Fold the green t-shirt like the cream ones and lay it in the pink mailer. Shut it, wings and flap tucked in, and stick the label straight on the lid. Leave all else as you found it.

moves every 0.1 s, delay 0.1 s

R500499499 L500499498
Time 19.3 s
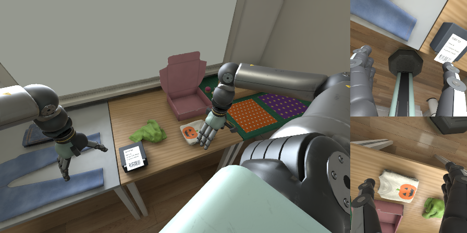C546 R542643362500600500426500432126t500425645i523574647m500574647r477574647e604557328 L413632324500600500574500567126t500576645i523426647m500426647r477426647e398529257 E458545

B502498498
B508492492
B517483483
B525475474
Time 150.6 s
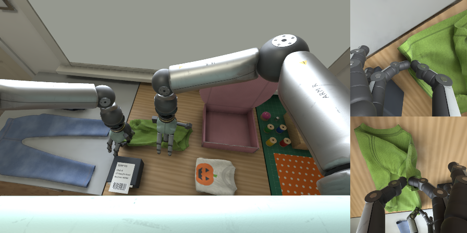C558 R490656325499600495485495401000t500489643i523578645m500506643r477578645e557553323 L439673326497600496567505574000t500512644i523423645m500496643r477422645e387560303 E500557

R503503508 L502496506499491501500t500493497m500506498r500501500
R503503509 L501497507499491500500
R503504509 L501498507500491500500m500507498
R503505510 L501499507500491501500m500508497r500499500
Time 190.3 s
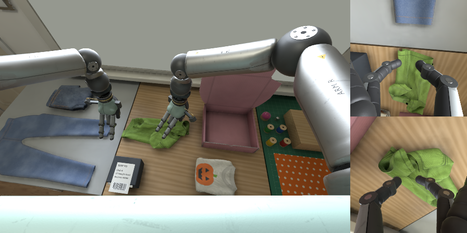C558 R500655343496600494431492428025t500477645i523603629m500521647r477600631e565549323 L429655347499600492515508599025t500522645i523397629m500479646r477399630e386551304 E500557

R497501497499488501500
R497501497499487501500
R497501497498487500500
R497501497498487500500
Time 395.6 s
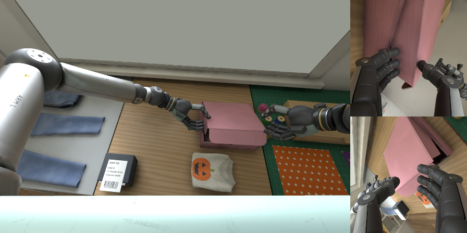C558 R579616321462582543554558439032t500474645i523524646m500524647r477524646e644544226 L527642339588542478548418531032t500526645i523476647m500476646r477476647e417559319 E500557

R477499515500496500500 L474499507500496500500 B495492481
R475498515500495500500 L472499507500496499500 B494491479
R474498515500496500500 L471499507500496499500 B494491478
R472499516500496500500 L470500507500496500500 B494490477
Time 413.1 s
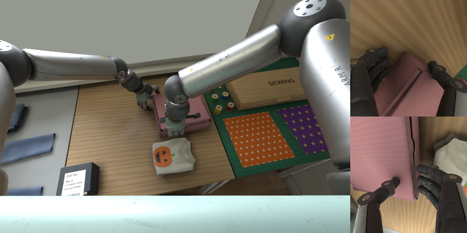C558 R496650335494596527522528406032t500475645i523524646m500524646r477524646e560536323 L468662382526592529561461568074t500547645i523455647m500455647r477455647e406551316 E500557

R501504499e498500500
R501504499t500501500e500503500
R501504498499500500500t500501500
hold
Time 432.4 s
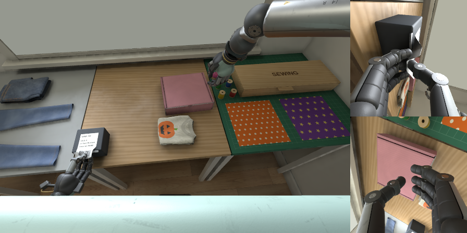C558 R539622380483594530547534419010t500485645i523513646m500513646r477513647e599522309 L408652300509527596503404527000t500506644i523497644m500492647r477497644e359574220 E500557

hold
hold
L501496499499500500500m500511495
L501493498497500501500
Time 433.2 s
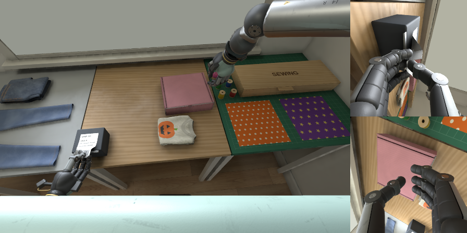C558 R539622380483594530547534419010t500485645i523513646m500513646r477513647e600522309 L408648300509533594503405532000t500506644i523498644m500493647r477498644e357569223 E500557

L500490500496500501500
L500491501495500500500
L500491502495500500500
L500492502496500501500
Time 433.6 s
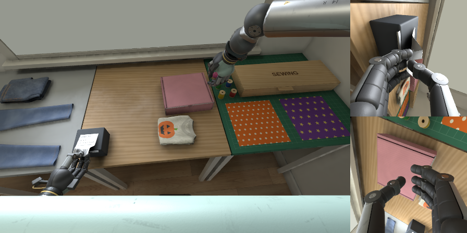C558 R539621380483594530547534419010t500485645i523513646m500513646r477513647e600522309 L407645301509540591504408539000t500506644i523498644m500493647r477498644e355562228 E500557

L501493502496500501500
L501494502496500500500
L500495503497500500500
L500496503498500500500
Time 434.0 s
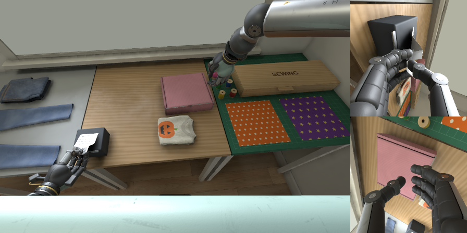C558 R539622380483594530547534419010t500485645i523513646m500513646r477513647e600522309 L407643302508545589504410544000t500506644i523498644m500493647r477498644e354556233 E500557

hold
L501498500499500501500
hold
Lt500493497m500512495
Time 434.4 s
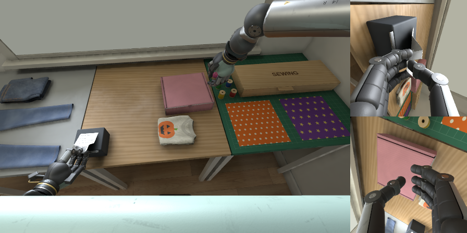C558 R539621380483594530547534419010t500485645i523513646m500513646r477513647e600522309 L407642303508547588505412547000t500506644i523498644m500493647r477498644e353554235 E500557

hold
L500494501501500500500
L500489503502500499500
L500487505503500499500
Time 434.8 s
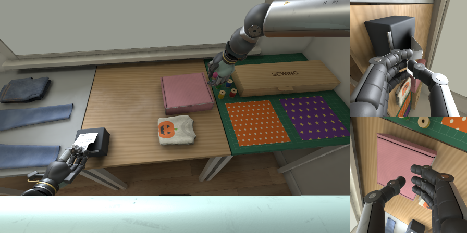C558 R539621380483594530547534419010t500485645i523513646m500513646r477513647e600522309 L407640303508546588505411546000t500506644i523498644m500493647r477498644e353554236 E500557

L500486506503500500500
L500486508503500500500
L500486510504500500500
L501488511505500500500
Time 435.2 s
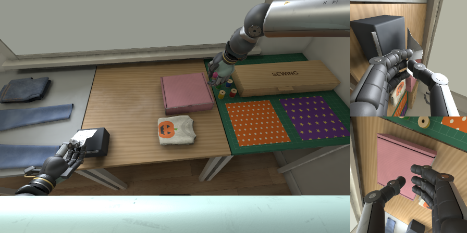C558 R539622380483594530547534419010t500485645i523513646m500513646r477513647e600522309 L407635307509542590504409542000t500506644i523498644m500493647r477498644e353550238 E500557

L502490511504500500500
L502491510504500500500
L502492509504500500500
L501496505
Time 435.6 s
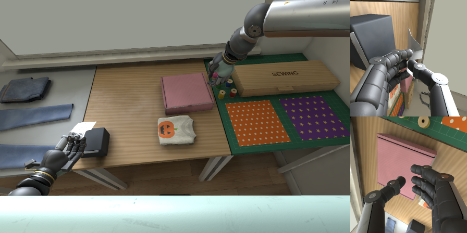C558 R539622380483594530547534419010t500485645i523513646m500513646r477513647e600522309 L407630312509537593504407536000t500506644i523498644m500493647r477498644e353550238 E500557

Lt500493497i500501500m500513494r500501500
L501499499
hold
Rt500502500i500499500m500499500r500498500 L502499500
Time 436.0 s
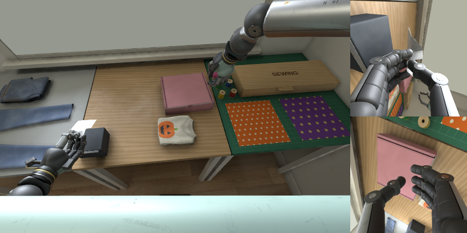C558 R539621380483594530547534419010t500485645i523513646m500513646r477513647e600522309 L407630313509536593504407535000t500506644i523498644m500493647r477498644e353551238 E500557

R500500503500499500500t500501500i500500501m500501500r500499500 L506499509
R498501507500498500500t500505498i500498499m500498499r500497499 L511498518
R497502508501497500500t500501500i500499500m500499500r500499500 L513498522
R497502509501496501500m500501501 L515499523
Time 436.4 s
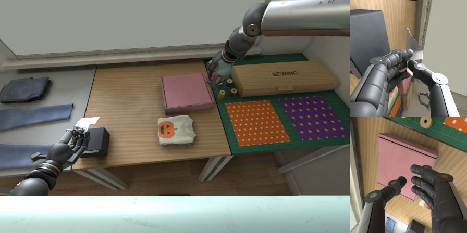C558 R538622382483594529549534420007t500488644i523512646m500512646r477511646e598522310 L410630318508535593504407535000t500506644i523498644m500493647r477499644e353553237 E500557

R498502509501496501500t500505498i500497499m500498500r500497499 L516499523
R498502509501497500500t500511495i500493498m500495498r500494498 L517498522
R497502510500497500500t500501500i500498500m500497500r500499500 L518498523501501499500
R496502511500496501500t500500501m500499500r500500501 L518498524
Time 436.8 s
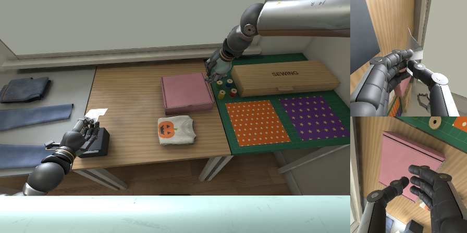C558 R537623387480594529553535423000t500493642i523508645m500510645r477507645e596524312 L417630329508535593504406535000t500506644i523498644m500493647r477499644e354563233 E500557

R496502512501496501500t500503499i500499499m500497499r500498499 L520499523
R497503513501496500500t500497501i500501500m500501500r500501500 L522499523
R496503513501495500500t500496502i500501501m500500501r500502501e491514507 L524498523
R496503513501495501500t500496502 L526498523
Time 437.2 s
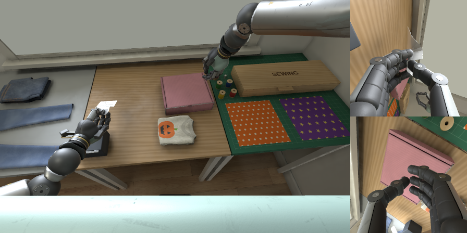C558 R535625392478593528557536426000t500492643i523508645m500509646r477508646e592526314 L426629340509534593503406534000t500506644i523498644m500493647r477499644e359578231 E500557

R496503513501496501500 L528499523t500494498m500514493
R496502514501496500500 L530499522499500500500
R496503513501495500500 L532500523
R496502512501495501500 L534499523499500500500
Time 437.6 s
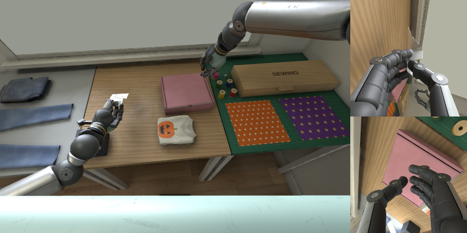C558 R532626398475593528562537431002t500489645i523509647m500509647r477510647e587530317 L438629350509535593503406535000t500506644i523498644m500493647r477499644e369596235 E500557

R496502512501496501500 L537500523
R497503511500496500500 L538499522499500500500
R497503511500496500500 L538500521499499500500
R496501510501496501500 L538500520499499500500
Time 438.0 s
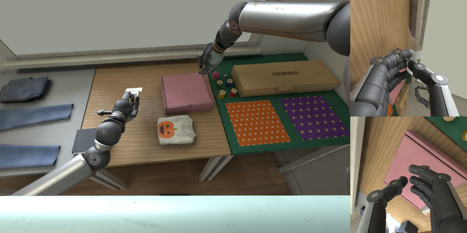C558 R530628404473593526566538435002t500489645i523509647m500509647r477510647e582533319 L453629361508537593503407537000t500506644i523498644m500493647r477499644e384612243 E500557

R496501509501497501500 L539500518499500500500
R498501508501498500500 L538500516499500500500e535512530
R497501508501497500500 L537500514499500500500e527503536
R497501507501497500500 L536500513499500501500e522497540
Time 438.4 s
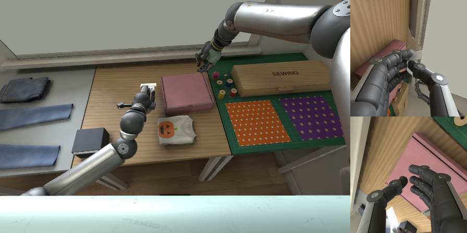C558 R528629408471592526569539439002t500489645i523509647m500509647r477510647e576535321 L470630369507538592503408538000t500506644i523498644m500493647r477499644e402622255 E500557

R498501504 L535501512499500500500e521494540
L534502511499499500500e521492538
L533502509499499500500e521490537
L533503508e520488534
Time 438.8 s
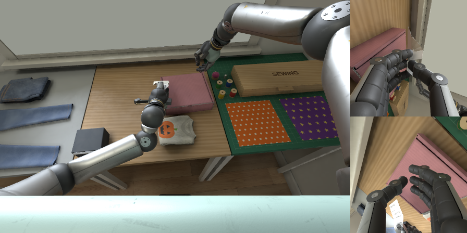C558 R528630410470592526570539440002t500489645i523509647m500509647r477510647e573537321 L485631374506539592503408539000t500506644i523498644m500493647r477499644e411620272 E500557

L531504508499500500500e519487531
L529503508499500500500e520486529
L528504506499500500500e520486527
L528504505499499500500e520487523
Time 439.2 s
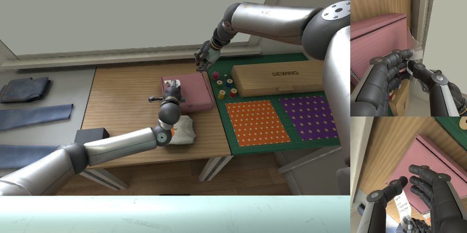C558 R528630410470592526570539440002t500489645i523509647m500509647r477510647e573537321 L498634379505540591503409540000t500506644i523498644m500493647r477499644e420614286 E500557

L526504505e523493515
L526503504499500500500
L526504503
L523503503499500500500
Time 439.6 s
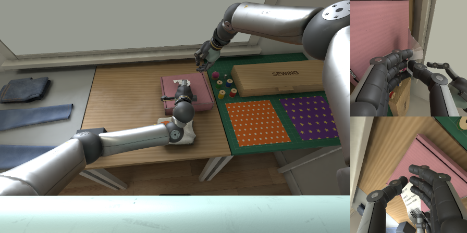C558 R528629410470592526570539440002t500489645i523509647m500509647r477510647e573537321 L509636381505541591503409541000t500506644i523498644m500493647r477499644e430610293 E500557

L514501501
Li500501500m500515492
L499499499
hold
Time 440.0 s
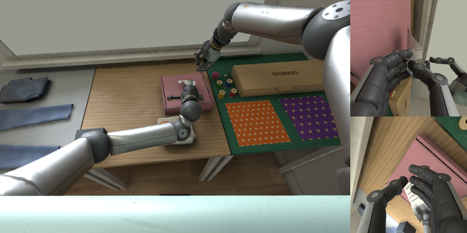C558 R528629410470592526570539440002t500489645i523509647m500509647r477510647e573537321 L514637382505542591503409542000t500506644i523498644m500493647r477499644e436610294 E500557

hold
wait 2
L499499498
hold
hold
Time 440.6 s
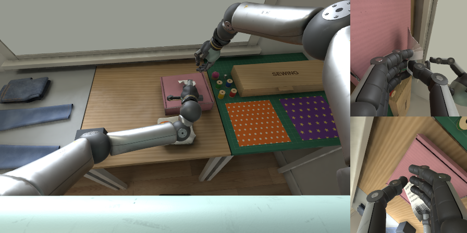C558 R528629410470592526570539440002t500489645i523509647m500509647r477510647e573537321 L514637382505542591503409542000t500506644i523499644m500493647r477499644e436611294 E500557

L499499499
hold
L499499501
L498500503500500499500
L497502505500500498500
L496503506
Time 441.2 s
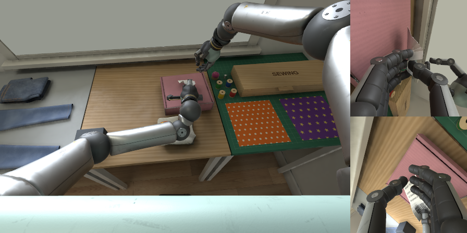C558 R528629410470592526570539440002t500489645i523509647m500509647r477510647e573537321 L514637383505542591502409542000t500506644i523499644m500493647r477499644e436611293 E500557

L496503506500500499500
L497503505499500498500
L498504504
L498505503500500498500
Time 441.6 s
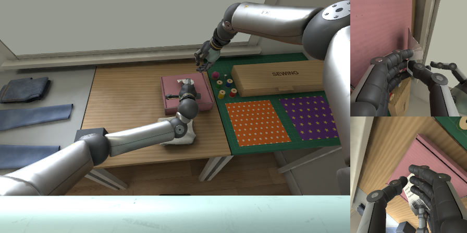C558 R528629410470592526570539440002t500489645i523509647m500509647r477510647e573537321 L513639386506543590500410543000t500506644i523499644m500493647r477499644e435612292 E500557

L498506502
L499508500
L500508498499501499500
L500507498498501499500
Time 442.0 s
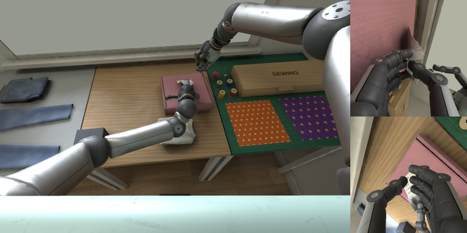C558 R528629410470592526570539440002t500489645i523509647m500509647r477510647e573537321 L512642387506543590498410543000t500506644i523499644m500493647r477499644e435613291 E500557

L499505498498500499500
L499504497497500499500
L500503497497500499500
L500503496498500499500
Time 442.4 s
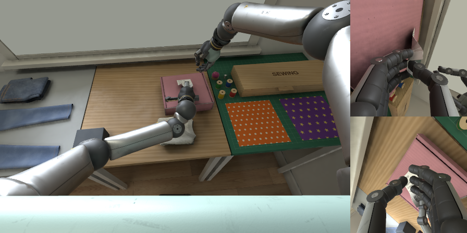C558 R528629410470592526570539440002t500489645i523509647m500509647r477510647e573537321 L512645387508546588497411546000t500506644i523499644m500493647r477499644e435614289 E500557

L500502496498500499500
L499501496497500499500
L500500497
hold
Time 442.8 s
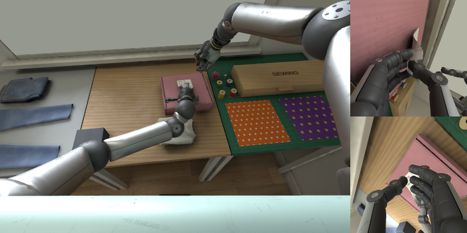C558 R528629410470592526570539440002t500489645i523509647m500509647r477510647e573537321 L512646386508549587496413550000t500506644i523499644m500493647r477499644e434615288 E500557

hold
hold
R495501499500498500500
R490503499500496501500
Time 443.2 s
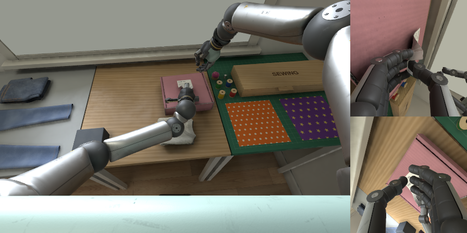C558 R528629410470592526570539441002t500489645i523509647m500509647r477510647e573537321 L513647385509550586496414550000t500506644i523499644m500493647r477499644e435615288 E500557

R487505500501495501500 L499499498
R487505500501495501500
R488506499501495501500 L499499499
R487508499501494501500
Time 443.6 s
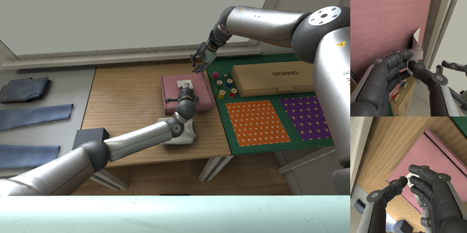C558 R522632411467591524574541446002t500489645i523509647m500509647r477510647e570539322 L513647385509550586496414550000t500506644i523499644m500493647r477499644e434615288 E500557

R487509499501493501500
R487510499501493502500
R488512498501493502500
R489512498502493502500
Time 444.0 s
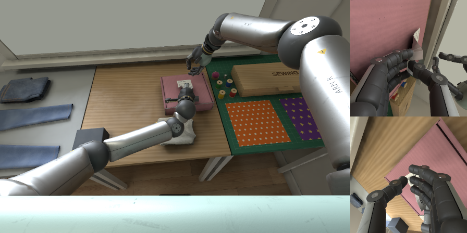C558 R517637411462590521578543454002t500489645i523509647m500509647r477510647e565544323 L513647385509550586496414550000t500506644i523499644m500493647r477499644e435615288 E500557

R489512497502494501500
R491512498501496501500
R491513497
R492513496500499500500
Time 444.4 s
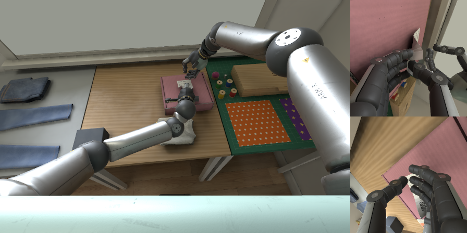C558 R512643410459589520580545461002t500489645i523509647m500509647r477510647e561549323 L513647385509550586496414550000t500506644i523499644m500493647r477499644e434615288 E500557

R495512496
R497511497
R499511497
R500510498
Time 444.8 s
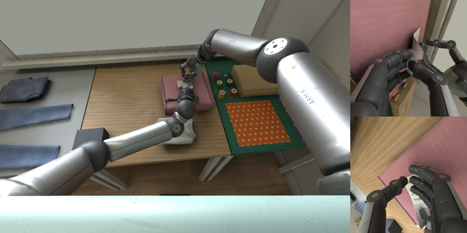C558 R510648410459589519580545462002t500489645i523509647m500509647r477510647e558554323 L513647385509550586496414550000t500506644i523499644m500493647r477499644e435615288 E500557

R500506498e491513497
Re494508498
hold
hold
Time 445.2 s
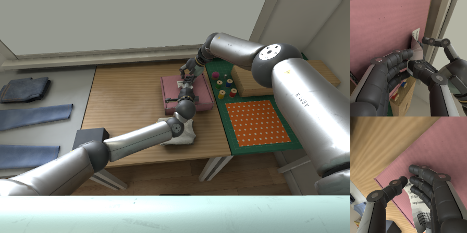C558 R510651410459589519580545462002t500489645i523509647m500509647r477509647e556558322 L513647385509550586496414550000t500506644i523499644m500493647r477499644e435615288 E500557

hold
hold
hold
R501497497
hold
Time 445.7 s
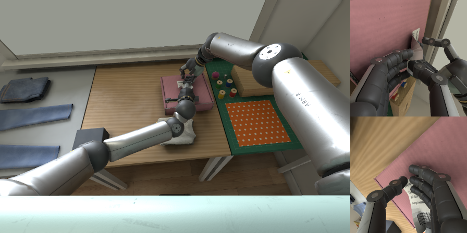C558 R510651410459589519580545462002t500489645i523509647m500509647r477509647e556557322 L513647385509550586496414550000t500506644i523499644m500493647r477499644e435615288 E500557

hold
hold
L500498499t500496499m500508497
L500497499t500501500m500501500
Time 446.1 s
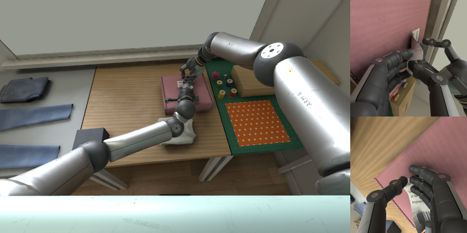C558 R511650410459589519580545462002t500489645i523509647m500509647r477509647e557557322 L513647385509550586496414550000t500506644i523499644m500493647r477499644e435615288 E500557

R500499498 L500496499i500499500m500499500r500499500
L499496500t500500499i500499500m500501500r500499500
L499496500m500500499
L499496499
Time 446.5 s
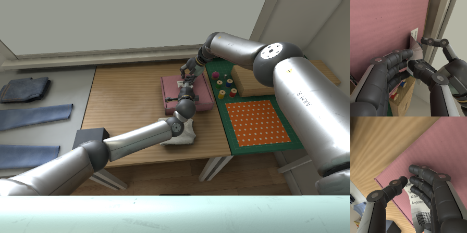C558 R511651410459589519580545462002t500489645i523509647m500509647r477509647e557557322 L513646386509550586496414550000t500507644i523498644m500492647r477498644e434615288 E500557

L500496499t500503500i500497500m500497499r500497500
L500496500i500498500m500498499r500498500
L500496500t500506501i500494501m500495500r500494501
L500496499t500503500i500496501m500497500r500496501
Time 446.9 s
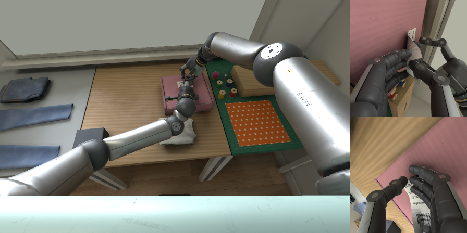C558 R510651410459589519580545462002t500489645i523509647m500509647r477509647e557557322 L512644386509550586496414550002t500510644i523496644m500490646r477496644e434615288 E500557

L500496499t500505500i500493501m500494499r500493501
L500496497t500502500i500496501m500497499r500496501
L501497490t500505500i500493501m500495500r500493501
L503498483t500507500i500491501m500492500r500491501
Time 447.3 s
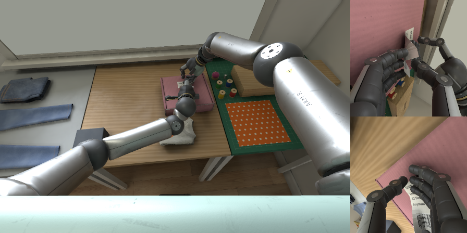C558 R510651410459589519580545462002t500489645i523509647m500509647r477509647e557557322 L513643385509550586496414550012t500514645i523490645m500484646r477489645e434614289 E500557

L503499479t500510500i500488501m500489500r500488501
L502498479t500510501i500489501m500488500r500489501
L500497480t500508500m500490499e497502497
L497495482500500500500m500494500r500497500
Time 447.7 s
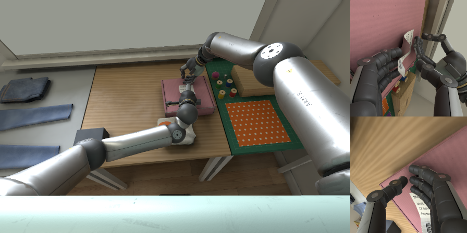C558 R511651410459589519580545462002t500489645i523509647m500509647r477509647e557557323 L514643377509550586496414550033t500523645i523477647m500472646r477477647e432614289 E500557

L491491481
L485487481t500503500i500498500m500498500r500498500
L481486481t500503500i500497500m500498500r500497500
L479487482500501500500e477489507
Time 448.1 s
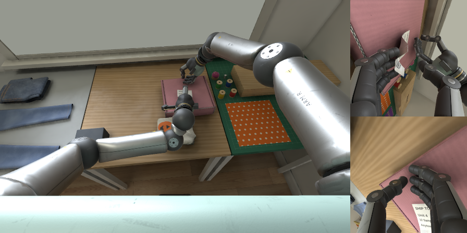C558 R511651410459589519580545462002t500489645i523509647m500509647r477509647e557557322 L509639369509550586496414550042t500527645i523474647m500468646r477474647e428613290 E500557

L478487484499502501500m500500501e472486508
L478488485499503502500m500501501e471488502
L477488485499504502500m500502501
L477489484499504502500m500503500
